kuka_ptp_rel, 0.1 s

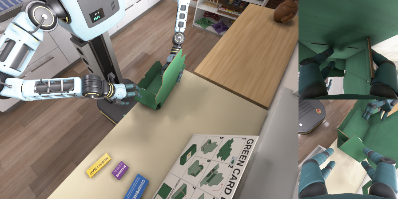R joints 19 73 -42 127 81 -49 -9, 394 -166 859, 22 57 -80, 59 58 57, 68, tips 18 -42 131, 19 42 131, -19 42 131, -19 -42 131. L joints 80 53 -127 105 -16 4 -9, 439 101 768, 29 -70 -65, 92 39 -1, 75, tips 19 49 131, 19 -42 130, -19 -42 132, -19 45 131. Torso joints 682. Base. Camera 718 -396 1443, -36 39 -85, 78 62 -5

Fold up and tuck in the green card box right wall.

R: PTP_REL {A1 -1.60, A2 0.57, A3 0.68, A4 -1.68, A5 6.06, A6 1.64, A7 -9.09}
R: GRIP(70.5)
L: PTP_REL {A1 0.00, A2 -0.04, A3 0.00, A4 -0.05, A5 0.02, A6 0.03, A7 0.01}
L: GRIP(59.7)
L: SET_thumb({thumb_x 0.0, thumb_y -3.8, thumb_z 0.1})
L: SET_index({index_x 0.0, index_y 5.1, index_z 0.0})
L: SET_middle({middle_x 0.0, middle_y 6.4, middle_z -0.9})
L: SET_ring({ring_x 0.0, ring_y -5.7, ring_z 0.1})
